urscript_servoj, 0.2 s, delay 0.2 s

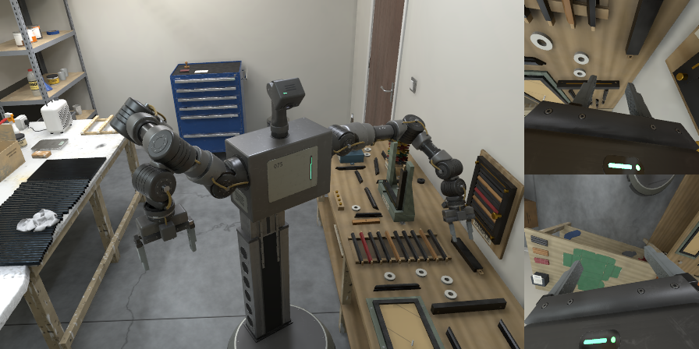R joints -5 140 7 97 -80 49 107, 378 -538 1357, 0 0 -100, 0 100 0, 110. L joints -2 86 -26 91 -32 4 55, 446 617 932, 50 -15 -85, 54 83 17, 52. Torso joints 844. Base. Camera 1156 -702 2001, -76 43 -49, 51 86 -5
servoj([-0.0926, 2.4454, 0.1152, 1.6885, -1.4040, 0.8582, 1.8618]) # right
rq_move(0) # right
servoj([-0.0298, 1.4950, -0.4543, 1.5948, -0.5575, 0.0640, 0.9597]) # left
rq_move(134) # left
set_torso([0.844])
set_base([0.000, 0.000, 0.0000])

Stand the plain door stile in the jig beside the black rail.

servoj([-0.0926, 2.4467, 0.1140, 1.6865, -1.4051, 0.8599, 1.8591]) # right
servoj([0.1305, 1.5841, -0.5309, 1.4784, -0.7886, 0.2001, 0.9754]) # left
set_base([0.000, 0.000, -0.0001])
